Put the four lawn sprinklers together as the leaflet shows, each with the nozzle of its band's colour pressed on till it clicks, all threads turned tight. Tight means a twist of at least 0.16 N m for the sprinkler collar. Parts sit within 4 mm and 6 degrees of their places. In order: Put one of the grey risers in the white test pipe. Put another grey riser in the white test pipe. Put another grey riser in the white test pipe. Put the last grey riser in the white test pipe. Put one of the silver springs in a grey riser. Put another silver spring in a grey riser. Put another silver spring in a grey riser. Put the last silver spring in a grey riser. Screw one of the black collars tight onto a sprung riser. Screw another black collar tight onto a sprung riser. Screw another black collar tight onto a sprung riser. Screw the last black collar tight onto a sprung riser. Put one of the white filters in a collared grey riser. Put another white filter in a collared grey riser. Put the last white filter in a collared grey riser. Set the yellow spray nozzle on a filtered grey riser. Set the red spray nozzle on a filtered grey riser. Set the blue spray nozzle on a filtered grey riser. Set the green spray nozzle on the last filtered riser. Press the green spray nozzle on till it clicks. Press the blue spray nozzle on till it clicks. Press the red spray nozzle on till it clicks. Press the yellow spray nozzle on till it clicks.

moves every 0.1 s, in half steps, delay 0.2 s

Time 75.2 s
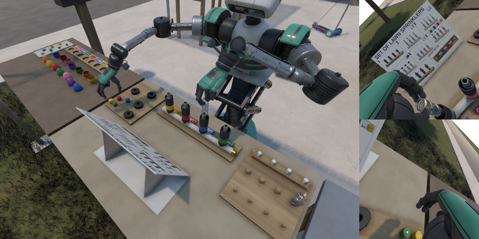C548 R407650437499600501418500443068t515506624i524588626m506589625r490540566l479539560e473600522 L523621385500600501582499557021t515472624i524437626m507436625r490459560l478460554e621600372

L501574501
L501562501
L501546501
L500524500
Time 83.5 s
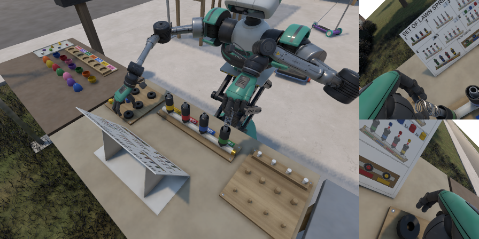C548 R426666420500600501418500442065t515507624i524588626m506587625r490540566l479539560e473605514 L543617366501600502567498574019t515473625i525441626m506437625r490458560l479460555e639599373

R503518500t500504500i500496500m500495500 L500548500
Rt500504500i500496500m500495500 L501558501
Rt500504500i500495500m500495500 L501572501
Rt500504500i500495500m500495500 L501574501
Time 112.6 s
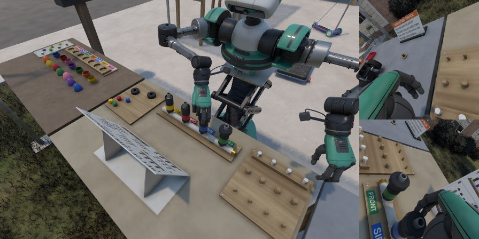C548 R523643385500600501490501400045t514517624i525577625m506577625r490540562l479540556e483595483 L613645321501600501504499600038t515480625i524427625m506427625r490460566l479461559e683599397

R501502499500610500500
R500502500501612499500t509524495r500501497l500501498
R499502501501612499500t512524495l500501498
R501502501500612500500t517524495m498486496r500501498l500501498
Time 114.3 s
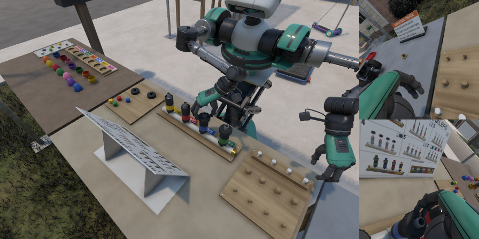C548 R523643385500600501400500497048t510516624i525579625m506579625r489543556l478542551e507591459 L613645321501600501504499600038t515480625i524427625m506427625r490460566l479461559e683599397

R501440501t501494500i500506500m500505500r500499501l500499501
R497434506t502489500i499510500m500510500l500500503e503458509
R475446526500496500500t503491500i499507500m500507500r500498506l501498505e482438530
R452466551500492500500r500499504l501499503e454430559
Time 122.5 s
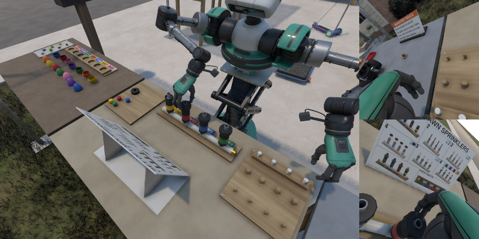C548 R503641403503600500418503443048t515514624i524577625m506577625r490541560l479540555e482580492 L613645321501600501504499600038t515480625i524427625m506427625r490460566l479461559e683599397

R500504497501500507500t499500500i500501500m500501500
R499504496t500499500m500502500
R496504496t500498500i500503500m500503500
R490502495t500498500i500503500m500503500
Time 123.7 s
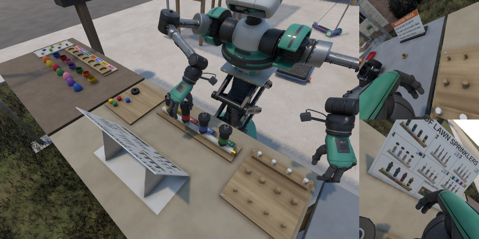C548 R496642390500600501424501435063t525507624i524585625m506585625r490541564l478540558e484582485 L613645320500600501504499600038t515480625i524427625m506427625r490460566l479461559e683599397

R487504556500484500500t486498500e477494560
R522504553500484500500t489491501r500499501l501499501
R548504537500484500500t494488501
R562504508500486500500t499487501
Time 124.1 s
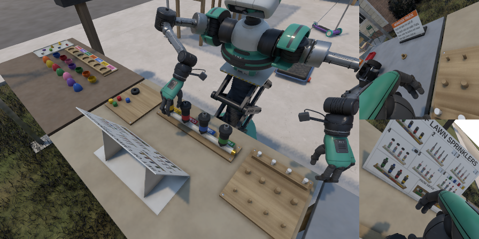C548 R491642399500600501430500428052t510518624i524585625m506585625r490541566l478540559e480581496 L612645321501600501504499600038t515480625i524427625m506427625r490460566l479461559e683599396

R560502479500486500500t505489500
R544502453500486500500t510494501
R519502441500488500500t513502501
R485502443500488500500t512509501
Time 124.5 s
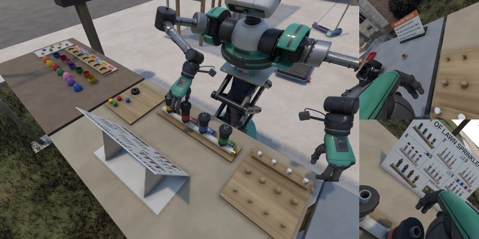C548 R502643397500600501438501422073t506497623i524585625m506585625r490540566l479539560e481581493 L613644321501600501504499600038t515480625i524427625m506427625r490460566l479461559e683599397

R458504457500488500500t505513501
R444502487500486500500t498513500
R444502519499486501500t493510500
R463504545499486501500t487505500
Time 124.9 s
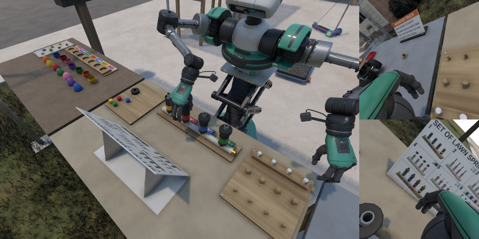C548 R498643388500600502445501417063t529507624i524585625m506585625r490540566l479539560e482583488 L613645320500600501504499600038t515480625i524427625m506427625r490460566l479461559e683599397

R491504561500484500500t486496501
R526506555500484500500t489488501
R555506539500484500500t495484501
R569504507500486500500t501485500
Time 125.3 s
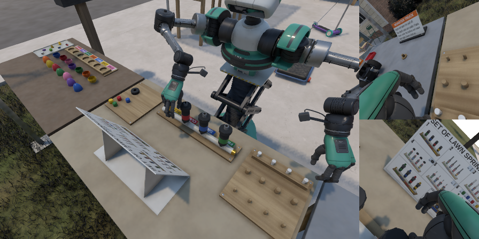C548 R493643398499600501453501412051t510519624i524585625m506585625r490540566l479539560e478584499 L612645321501600501504499600038t515480625i524427625m506427625r490460566l479461559e683599396

R567502475501486499500t507490500e512490466
R547502448500486497500t510497501
R519502430499488499500t511503501
R478502433500488500500t506508501
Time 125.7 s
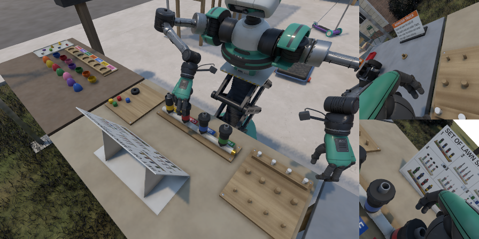C548 R505643395500600502462501408073t512497624i524585625m506585625r490540566l479539560e480583494 L613644321501600501504499600038t515480625i524427625m506427625r490460566l479461559e683599397

R447502449499486501500t501509500
R430500489497486500500t497509500
R429502533499486501500t492507500
R458500566500486500500t492502500
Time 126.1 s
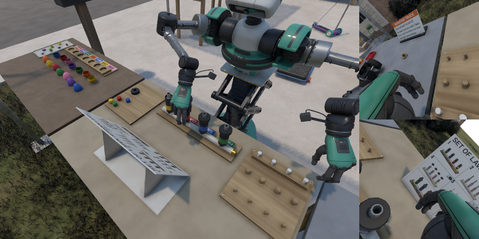C548 R498644385500600501470501405062t522508624i524585625m506585625r490540566l479539560e481586489 L613645320501600501504499600038t515480625i524427625m506427625r490460566l479461559e683599397

R499500581500486500500t493497500
R544494571499486499500t497497500
R570490552500488500500t500496500
R556492527500492500500t502498500
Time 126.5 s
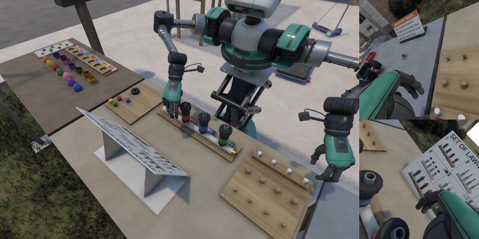C548 R496644399500600501479501402060t513510624i524585625m506585625r490540566l479539560e476587504 L613645321501600501504499600038t515480625i524427625m506427625r490460566l479461559e683599397

R525498509
hold
hold
hold
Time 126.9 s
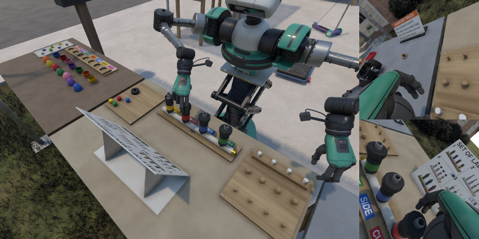C548 R503643403500600501483500402062t515508624i524585625m506585625r490540566l479539560e476586505 L613645321501600501504499600038t515480625i524427625m506427625r490460566l479461559e683599397

hold
Rt500506500i500495500m500495500
hold
Ri500495500m500495500
Rt500504500i500495500m500495500
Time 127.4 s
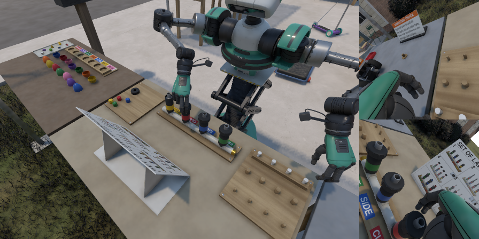C548 R503643403500600501483501402054t515512624i524581625m506582625r490540566l479539560e476586505 L613645321501600501504499600038t515480625i524427625m506427625r490460566l479461559e683599397

Rt500504500i500495500m500495500
Rt500504500i499500500m500495500
Ri499498500m500499500
Rt501513498i499494499m500495498r500500498l500500498
Rt502522496i499488498m500491497r500500497
Rt502524495i499487498m500489497l501500497
R500498500500518500500t502524495i499486498m500488497r500500497e504484493
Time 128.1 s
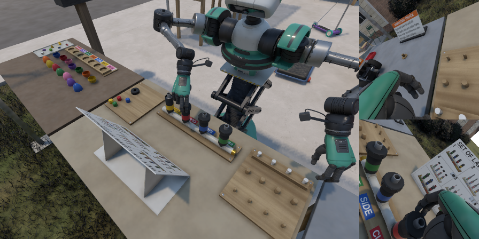C548 R503643403500600501483501402047t515516624i523578625m506578625r490540565l479539559e476586505 L613645321501600501504499600038t515480625i524427625m506427625r490460566l479461559e683599397

R501498499500556500500t502524495r500500497l501501497
R501500499501590501500
R501500499500606500500t504525495r500500497l500500498
R500500500500610500500t507525495i498488498l500500498
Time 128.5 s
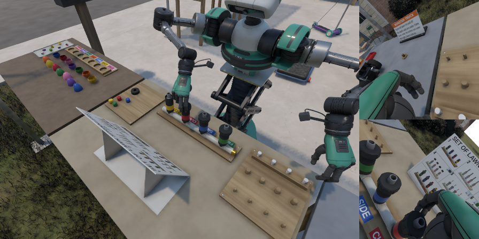C548 R503643403500600501459501409045t512517624i524577625m507577625r490540561l479540555e478583500 L613645321501600501504499600038t515480625i524427625m506427625r490460566l479461559e683599397

R500500500500610500500t510525495m499487497r500501497l500500498
R501500501500596500500t514525495l500501498
R500500503501558501500
Rt514525495m498485496r499501499l500501499
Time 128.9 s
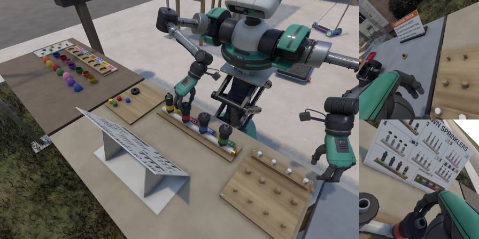C548 R504643402501600500408501461045t508517624i525576625m507578625r490540558l479540553e486580484 L613645321501600501504499600038t515480625i524427625m506427625r490460566l479461559e683599397

hold
R498500507501502499500
Rt505515498i498494499m499491498
R500498506t500503500i500499500m500498500
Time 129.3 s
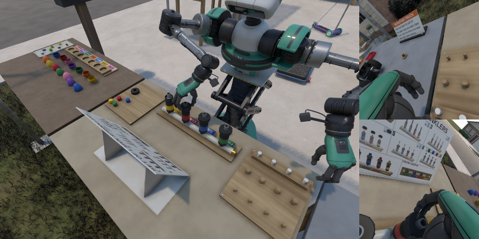C548 R503643402500600500403500476045t514517624i525575625m507579625r490541557l478541552e487580481 L613645321501600501504499600038t515480625i524427625m506427625r490460566l479461559e683599397

Rt499499500i500501500m500501500
Rt500499500i500501500m500501500
R500492503t500499500i499502500m500502500
R500474503t500498500i499502500m500503500
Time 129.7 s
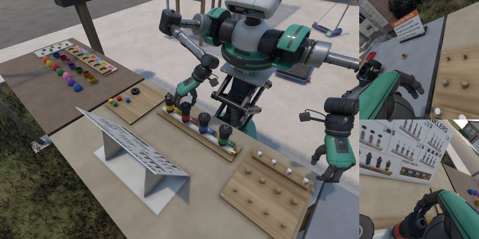C548 R503642402500600501403500477048t513515624i526577625m507580626r490541557l478541552e487580481 L613645321501600501504499600038t515480625i524427625m506427625r490460566l479461559e683599396

R501454501t500492500i499507500m500507500r500500502l500500502
R500438500t501490500i499510500m499509500r501498503
R491438508m499505500r500499506l500498505
R466454529l500499503
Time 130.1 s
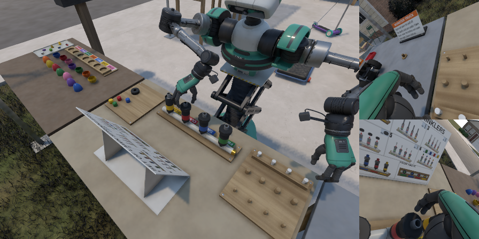C548 R503636403500600501403501477058t513511624i525582625m507585626r490541558l478541553e488577483 L613645321501600501504499600038t515480625i524427625m506427625r490460566l479461559e683599397

R442474552500498500500t501499500r500499503l500500503e471488568
R425490567r500500502l501500502e464496585
R421498574500498500500r500500502
R420504575500498500500l500500502
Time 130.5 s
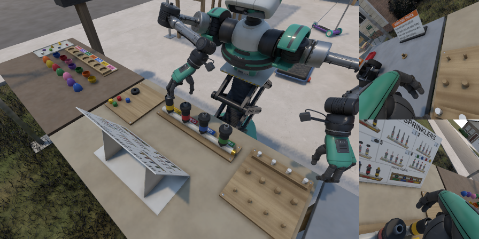C548 R495628409500600501403501476069t514505624i524588625m506589626r490540563l478540557e483574495 L613645321501600501504499600038t515480625i524427625m506427625r490460566l479461559e683599397

R418504574r500500502l500500501
R418506574501498501500l500500501
R418512574501496501500
R421524571
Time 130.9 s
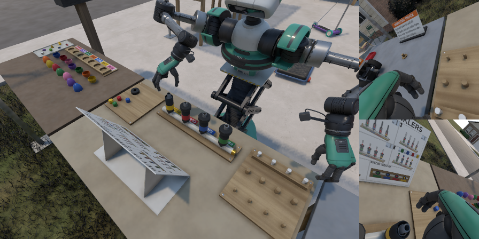C548 R478629424501600500403501475069t515505624i524588625m506589626r490540566l478540559e477579514 L613645321501600501504499600038t515480625i524427625m506427625r490460566l479461559e683599397

R423538569
R427546565500498500500
R428552564e509534574
R430554565501498501500e510530567
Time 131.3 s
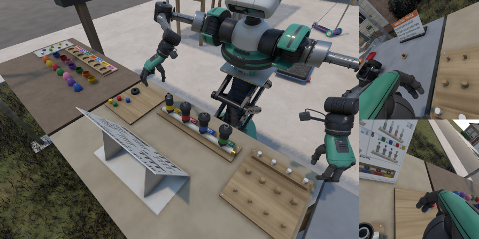C548 R462635439501600501404501473069t515505624i524588625m506589626r490540566l478540559e475586532 L613645321501600501504499600038t515480625i524427625m506427625r490460566l479461559e683599397

R430554565501498501500
R431556564
R430556563500498500500
R430558563
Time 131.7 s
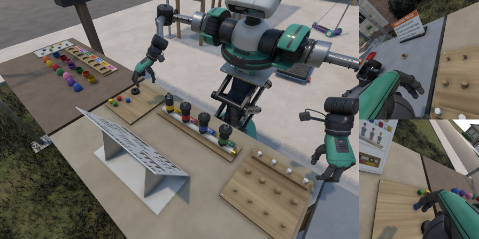C548 R448646452501600501404501471069t515505624i524588625m506589626r490540566l478540559e478593545 L613645321501600501504499600038t515480625i524427625m506427625r490460566l479461559e683599397

R434556561500498500500
R440554556500498500500
R452544545500498503500
R466530531
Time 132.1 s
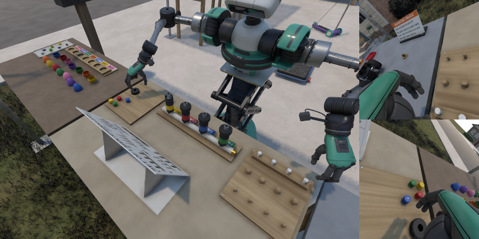C548 R434658464501600501405502470069t515505624i524588625m506589626r490540566l478540559e481598553 L613645321501600501504499600038t515480625i524427625m506427625r490460566l479461559e683599397

R481516518
R491506508500500500500
hold
R500500500
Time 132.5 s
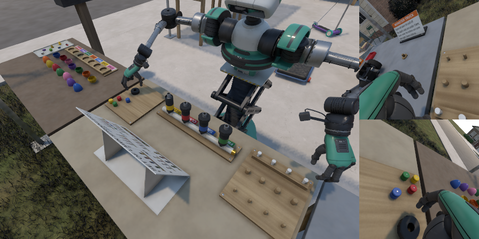C548 R427664470500600501405501469069t515505624i524588625m506589626r490540566l478540559e482600555 L613645321501600501504499600038t515480625i524427625m506427625r490460566l479461559e683599397

hold
hold
R501512501t500502500i500498500m500498500
R504526502t500505500i500495500m500495500
R503534500
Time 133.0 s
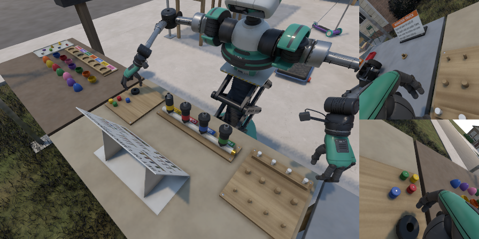C548 R427665470500600501405501469068t515505624i524588625m506588626r490540566l478540559e482600555 L613645321501600501504499600038t515480625i524427625m506427625r490460566l479461559e683599397

R501532499t500505500i500495500m500495500
R500522500t500504500i500495500m500495500
Rt500504500i500495500m500495500
Rt500504500i500495500m500494500
